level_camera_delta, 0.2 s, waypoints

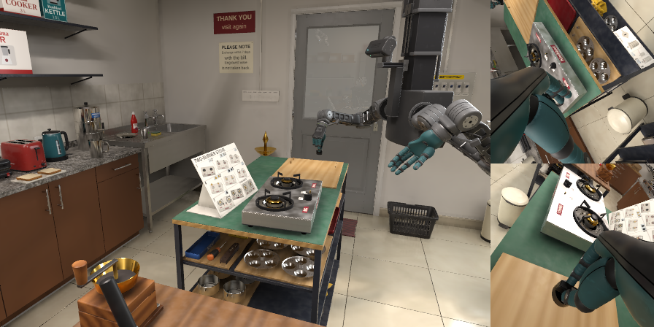R 450 440 1955, 1 100 1, -53 1 -85, 0, tips 15 36 124, 16 57 125, 7 45 63, -10 43 56. L 515 292 1020, -70 64 -31, 6 -38 -92, 96, tips 15 12 123, 21 -106 124, 4 -106 125, -13 -107 122. Base. Camera 1496, 0 26 97, 100 0 0

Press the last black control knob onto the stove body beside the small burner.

R487501473499499501499t502516494i503483493m500500500r500500500 L500500500500500500500 B500500500
